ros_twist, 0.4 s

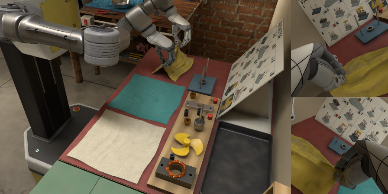R 558 102 78, 3 6 -100, 100 0 3, 0, tips 18 44 133, 24 59 135, 6 62 135, -11 55 131. L 572 286 78, 3 -7 -100, -100 0 -3, 0, tips 18 -46 133, 24 -61 135, 7 -59 135, -11 -54 132. Base. Camera 855 -846 677, -29 72 -63, 92 38 1

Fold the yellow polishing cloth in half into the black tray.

right_twist: {linear: {x: 0.016, y: -0.001, z: 0.051}, angular: {x: 0.00, y: 0.00, z: 0.00}}
right_gripper: {position: 0.000}
right_thumb: {thumb_x: 0.000, thumb_y: 0.000, thumb_z: 0.000}
right_index: {index_x: 0.000, index_y: 0.000, index_z: 0.000}
right_middle: {middle_x: 0.000, middle_y: 0.000, middle_z: 0.000}
right_ring: {ring_x: 0.000, ring_y: 0.000, ring_z: 0.000}
left_twist: {linear: {x: 0.005, y: 0.001, z: 0.050}, angular: {x: 0.00, y: 0.00, z: 0.00}}
left_gripper: {position: 0.000}
left_thumb: {thumb_x: 0.000, thumb_y: 0.000, thumb_z: 0.000}
left_index: {index_x: 0.000, index_y: 0.000, index_z: 0.000}
left_middle: {middle_x: 0.000, middle_y: 0.000, middle_z: 0.000}
left_ring: {ring_x: 0.000, ring_y: 0.000, ring_z: 0.000}
cmd_vel: {linear: {x: 0.000, y: 0.000}, angular: {z: 0.000}}
